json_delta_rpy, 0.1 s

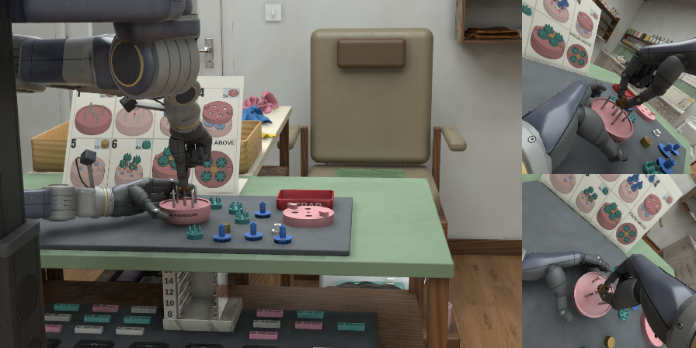R 540 -150 99, 0 0 -100, 100 4 0, 1, tips 16 35 124, 16 59 126, 6 44 70, -10 40 61, -21 40 55. L 538 -137 52, -12 -96 -25, -97 17 -18, 96, tips 15 21 118, 21 -115 119, 4 -115 120, -12 -116 116, -28 -111 97. Base. Camera -1136 -505 485, 97 12 -22, 12 -99 -1

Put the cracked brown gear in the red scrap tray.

{"right": {"grip": 0.00, "index": {"index_x": -0.2, "index_y": -1.1, "index_z": -0.7}, "middle": {"middle_x": 0.0, "middle_y": 0.1, "middle_z": -1.0}, "ring": {"ring_x": 0.0, "ring_y": 0.0, "ring_z": -0.9}, "little": {"little_x": -0.6, "little_y": -0.3, "little_z": -1.8}}}
